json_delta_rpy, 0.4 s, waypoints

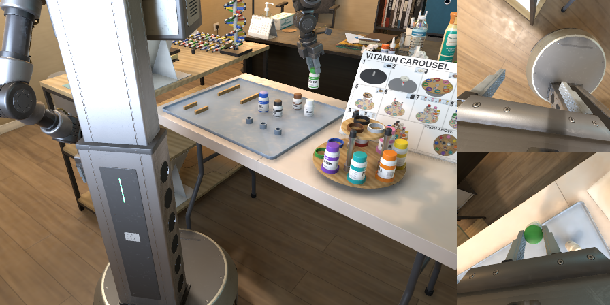R 593 -516 866, 18 -26 -95, -81 -59 0, 33. L 95 248 584, 8 -3 -100, -13 -99 2, 110. Base. Camera -934 -457 1373, 84 17 -51, 18 -98 -3

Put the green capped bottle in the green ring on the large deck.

{"right": {"position": {"x": -157.0, "y": -8.9, "z": 17.2}, "rotation": {"roll": 0.3, "pitch": 0.4, "yaw": -0.1}, "grip": 0.25}, "left": {"position": {"x": -0.1, "y": 0.0, "z": 0.1}}}
